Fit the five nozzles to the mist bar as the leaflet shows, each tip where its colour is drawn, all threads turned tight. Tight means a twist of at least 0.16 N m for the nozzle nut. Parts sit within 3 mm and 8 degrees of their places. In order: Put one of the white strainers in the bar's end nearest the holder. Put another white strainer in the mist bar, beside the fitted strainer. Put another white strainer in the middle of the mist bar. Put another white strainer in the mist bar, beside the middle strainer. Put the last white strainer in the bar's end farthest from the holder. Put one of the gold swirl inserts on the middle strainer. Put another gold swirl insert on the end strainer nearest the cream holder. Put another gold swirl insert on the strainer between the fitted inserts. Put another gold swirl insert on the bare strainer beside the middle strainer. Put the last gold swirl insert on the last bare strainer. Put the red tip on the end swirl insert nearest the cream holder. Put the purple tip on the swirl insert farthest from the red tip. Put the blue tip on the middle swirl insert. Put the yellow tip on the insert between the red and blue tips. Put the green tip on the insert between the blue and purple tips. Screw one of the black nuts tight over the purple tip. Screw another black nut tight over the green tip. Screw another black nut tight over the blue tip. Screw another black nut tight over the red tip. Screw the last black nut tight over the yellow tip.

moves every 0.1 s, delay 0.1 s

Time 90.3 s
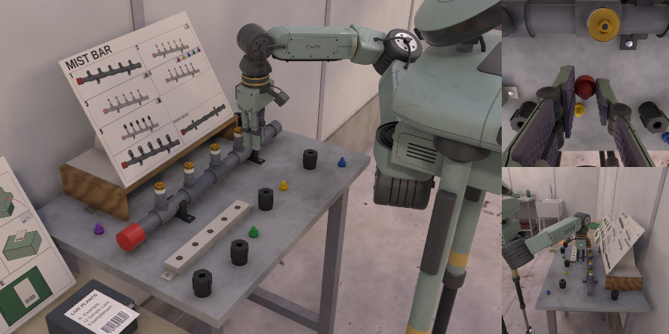C532 R502671558501600500554499584020e586626585

R461484461
R462486462
R463485462e449499489
R463485462e448501486
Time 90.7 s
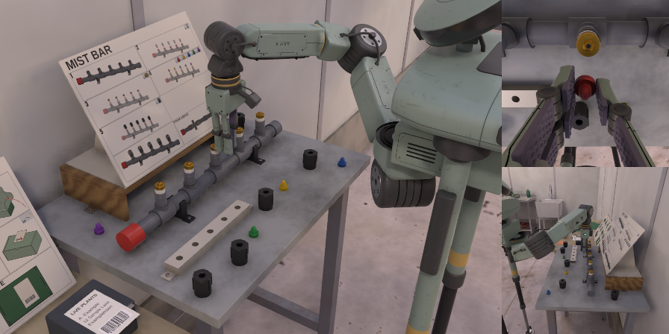C532 R486665542501600500555499584020e564623581

R462486463
R462485462
R462485461e454496473
R461488461e452504472
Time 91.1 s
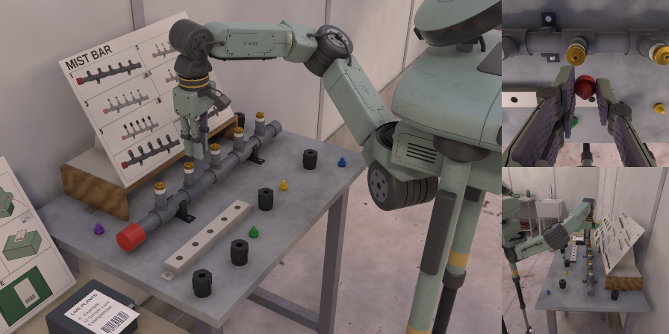C532 R471658526501600500555499584020e543621573

R463493463
R470502470
R479509479
R489509490
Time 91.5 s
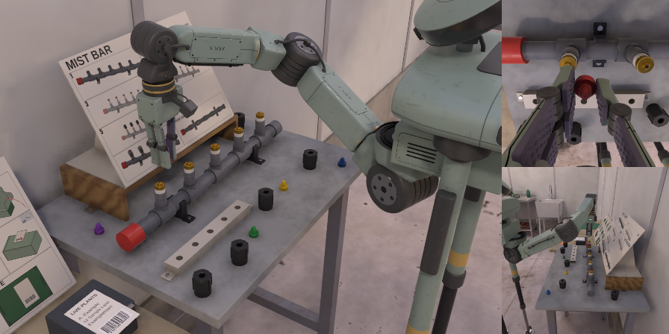C532 R456655510501600500555499584020e525622560

R496504497
hold
hold
R500507501
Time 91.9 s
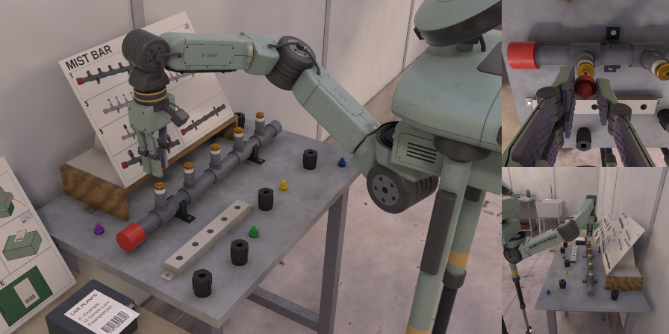C532 R453658508500600500555500584020e523623559

R500514501
R500517501
R500515500
R500512500
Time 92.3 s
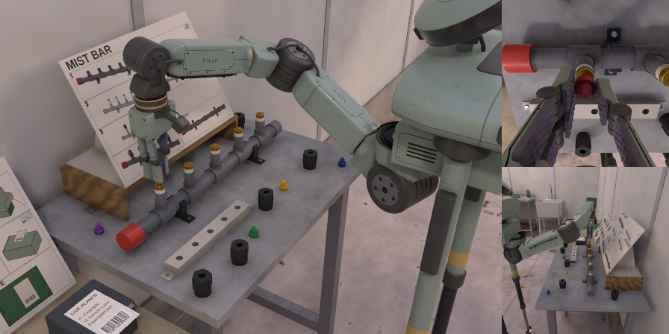C532 R453662508500600500555499584020e523625560

R500509500
R500505500
hold
R500501500
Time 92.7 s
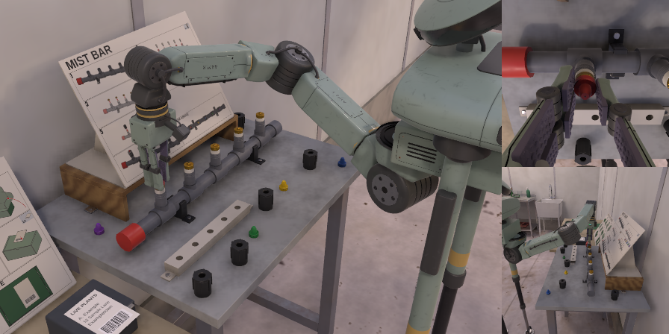C532 R453666508500600500555500584020e523626561

hold
R500501500500499500517
hold
hold
hold
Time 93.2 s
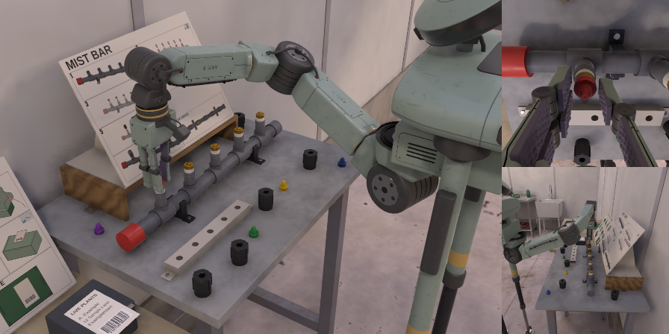C532 R453666508500600500554500584030e523627561

hold
hold
R500497500
R500484500
R496470499
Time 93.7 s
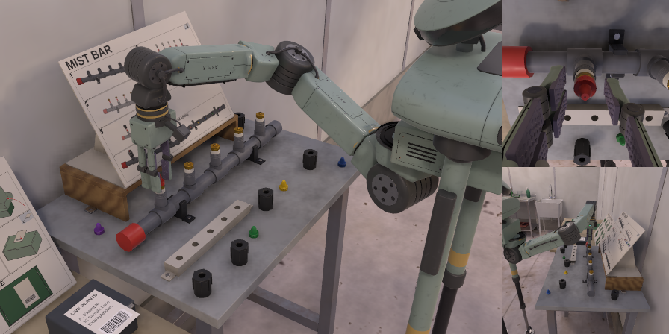C532 R453666508500600500554500584037e523626561

R483465497
R468473495
R457495493
R453519492500500501500
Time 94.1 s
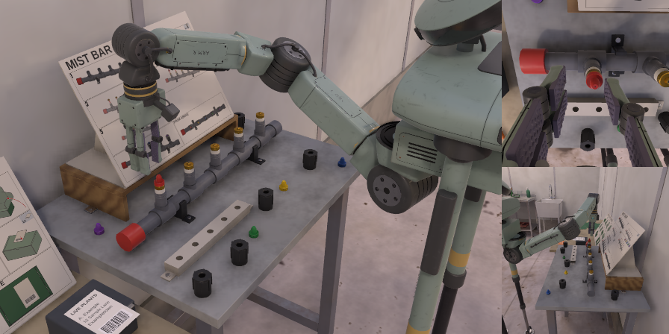C532 R447654507500600500554500584037e518622553

R453534493
R455540493
R462545494
R470548495
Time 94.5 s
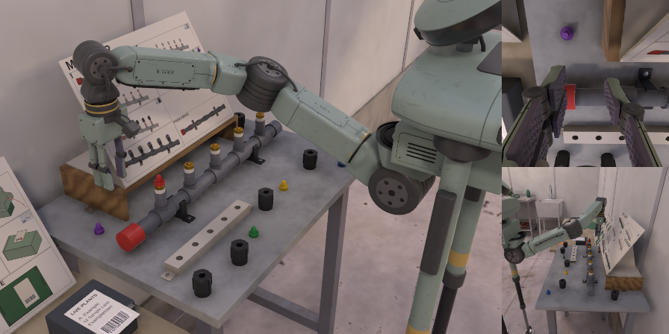C532 R428664504501600499554500584037e506629540

R481545498
R490538498
R496522500
R499509500
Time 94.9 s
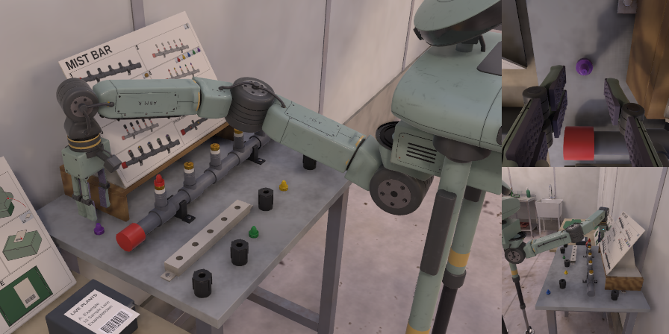C532 R419682502500600500554500584037e501638537

hold
hold
R500511500
R500522500
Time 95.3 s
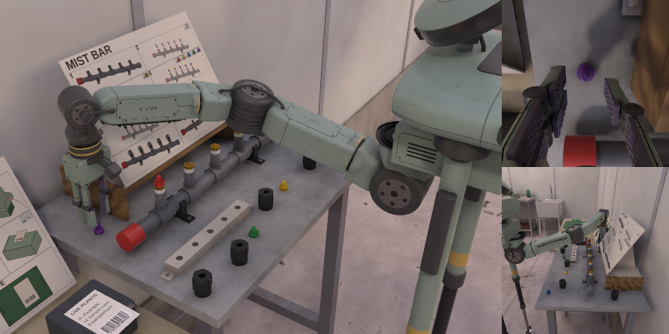C532 R419684502500600500554500584037e500639537

R500526501
R499521500
R500512500
hold
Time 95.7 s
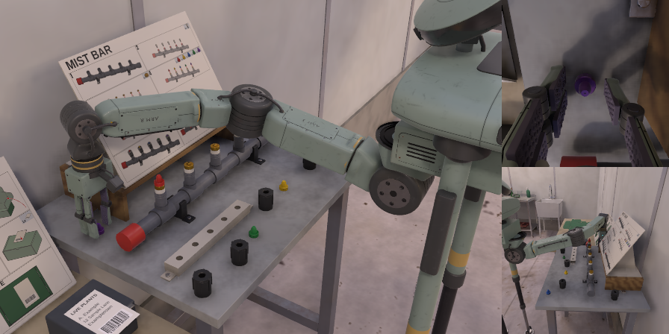C532 R419693502500600500554500584037e500644539

hold
R500500500500500500475
hold
hold
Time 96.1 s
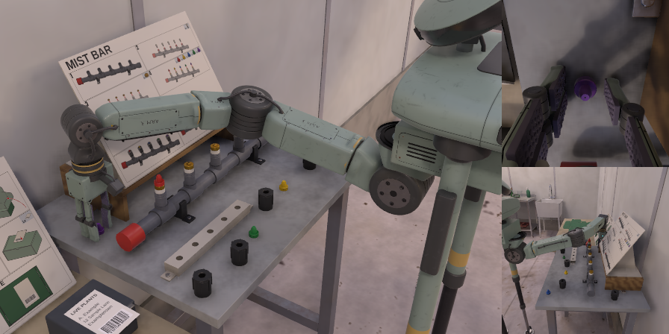C532 R419694502500600500554500584036e500644540

hold
hold
hold
R500497500
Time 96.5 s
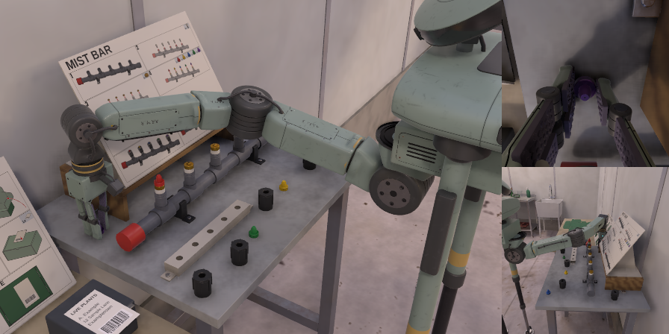C532 R419694502500600500554500584020e500644540

R503485498
R507470495500500500490
R512457492
R516451491
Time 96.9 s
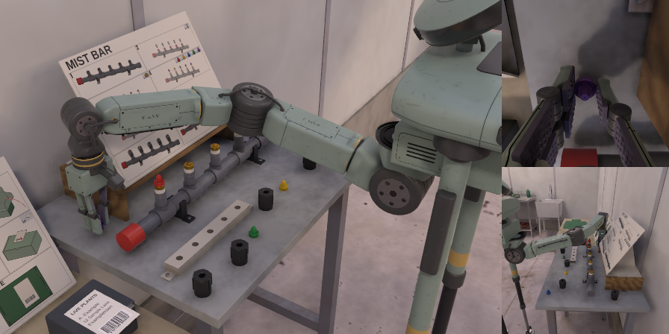C532 R420688501499600500554500584020e501641539

R520449493
R523452498
R529458509
R534467522
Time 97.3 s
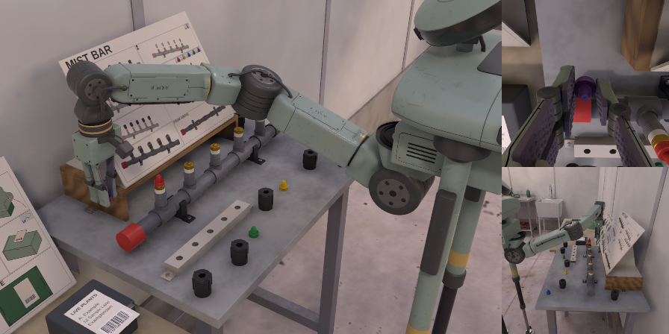C532 R428668499499600500554500584020e505631540

R537480534
R538490540
R537498543e537495540
R536500544
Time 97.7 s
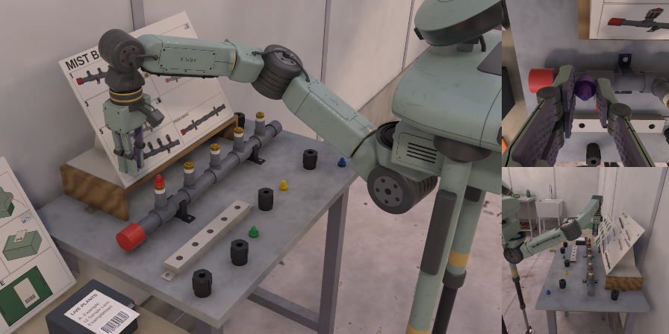C532 R442658511499600500554501584020e517625554

R535500544
R535501544
R536501545
R536501545
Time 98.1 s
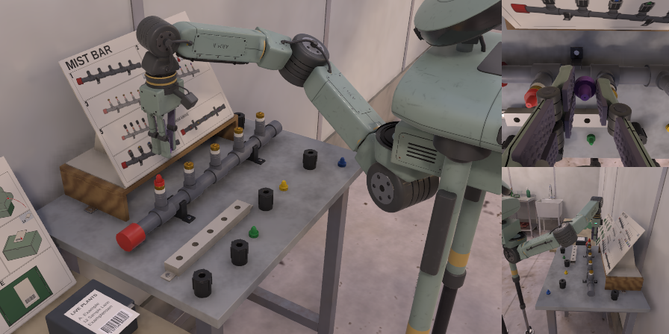C532 R457658529499600500554501584020e533625569

R535501544
R535501544
R536501545
R537500545
